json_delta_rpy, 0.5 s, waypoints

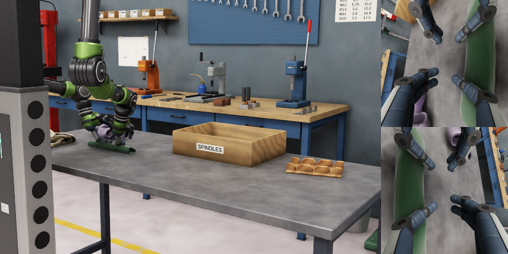R 386 -40 45, 63 41 -66, 73 -1 69, 24, tips 0 -22 146, 12 19 146, -12 19 147. L 388 49 45, 62 -43 -66, -73 1 -68, 24, tips 0 22 146, 12 -19 147, -12 -19 147. Base. Camera -1076 -1496 458, 79 59 -17, 60 -80 0

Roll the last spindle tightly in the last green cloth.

{"right": {"position": {"x": -9.9, "y": 0.1, "z": 21.6}, "rotation": {"roll": 0.1, "pitch": -0.8, "yaw": 0.0}, "grip": 0.21, "thumb": {"thumb_x": 0.0, "thumb_y": -1.0, "thumb_z": 0.1}, "index": {"index_x": 0.0, "index_y": 0.3, "index_z": 0.1}, "middle": {"middle_x": 0.0, "middle_y": 0.3, "middle_z": 0.4}}, "left": {"position": {"x": -10.5, "y": 0.8, "z": 21.9}, "rotation": {"roll": -0.1, "pitch": -0.8, "yaw": 0.0}, "grip": 0.21, "thumb": {"thumb_x": 0.0, "thumb_y": 0.7, "thumb_z": 0.7}, "index": {"index_x": 0.0, "index_y": -0.3, "index_z": 0.1}, "middle": {"middle_x": 0.0, "middle_y": -0.2, "middle_z": 0.3}}, "base": {"forward": 0.1, "left": 0.1, "turn_left": 0.0}}
